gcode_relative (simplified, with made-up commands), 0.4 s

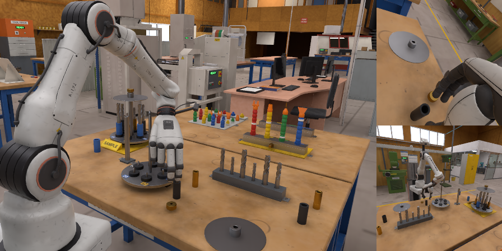R 481 -161 97, -1 0 -100, -90 -44 1, 51, tips 21 29 177, 33 101 178, 9 103 178, -14 57 94, -30 56 85. Base. Camera -402 -498 539, 91 30 -28, 32 -95 3

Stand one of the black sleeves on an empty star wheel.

G91 G1 X3.6 Y-9.1 Z-5.3 A0.1 B-0.4 C-0.7 S39.3
M100 (thumb) 1.1 5.9 -1.9
M100 (index) 0.0 -6.3 -1.0
M100 (middle) 0.0 -6.5 -1.0
M100 (ring) 0.1 0.5 -2.8
M100 (little) 0.2 -0.1 -3.0
